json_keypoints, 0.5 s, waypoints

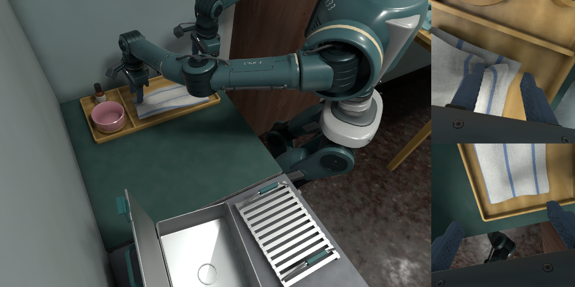R 437 130 947, 5 4 -100, 81 -58 2, 100. L 621 264 838, 5 7 -100, 87 -50 1, 44. Base. Camera 72 859 1617, 22 -55 -80, -89 -44 6
{"right": {"points": [430.8, 125.4, 1066.3, 387.8, 165.2, 945.5, 485.5, 94.8, 947.5]}, "left": {"points": [615.7, 256.4, 957.4, 649.4, 248.3, 838.1, 593.5, 280.2, 837.5]}, "base": [0.0, 0.0, 0.000]}

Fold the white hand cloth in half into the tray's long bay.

{"right": {"points": [431.2, 125.4, 1066.0, 387.9, 165.1, 945.3, 485.6, 94.8, 947.1]}, "left": {"points": [607.1, 262.6, 968.4, 637.5, 256.3, 849.0, 587.8, 284.8, 848.6]}}
